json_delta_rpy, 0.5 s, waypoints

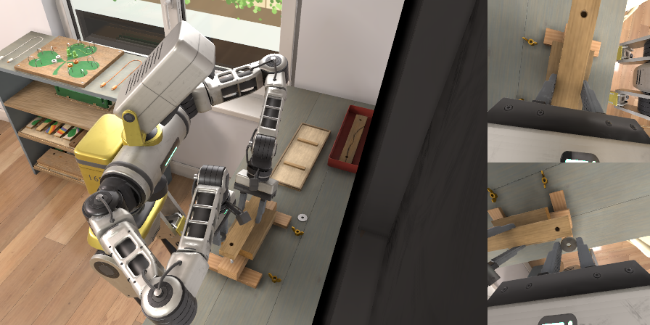R 280 -113 191, 3 2 -100, -15 -99 -3, 29. L 321 22 126, -7 -42 -91, -99 16 0, 45. Base. Camera 532 -759 1115, -20 69 -69, 96 28 0

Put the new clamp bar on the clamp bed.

{"right": {"position": {"x": 0.1, "y": 0.1, "z": -0.1}, "grip": 0.00}, "left": {"position": {"x": -0.1, "y": 0.2, "z": -15.0}, "grip": 0.31}, "base": {"forward": 0.1, "left": 0.0, "turn_left": 0.0}}
